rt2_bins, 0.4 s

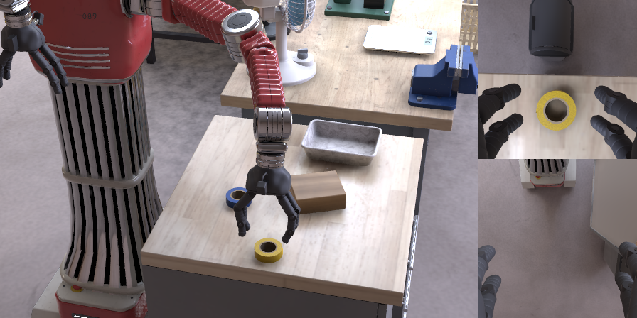R 466 72 291, 0 0 -100, 0 100 0, 126, tips 18 -74 147, 18 74 147, -18 74 147, -18 -74 147. L 619 659 79, 31 1 -95, 0 -100 -1, 77, tips 18 47 147, 18 -47 147, -18 -47 147, -18 46 147. Camera 1895 965 1171, -79 -22 -57, -25 97 -3

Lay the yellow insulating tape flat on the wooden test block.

0 128 128 128 128 128 128 0 128 128 128 128 128 128 128 128 128 128 128 128 128 128 112 128 128 128 98 128 128 128 128 128 128 128 128 128 128 128 128
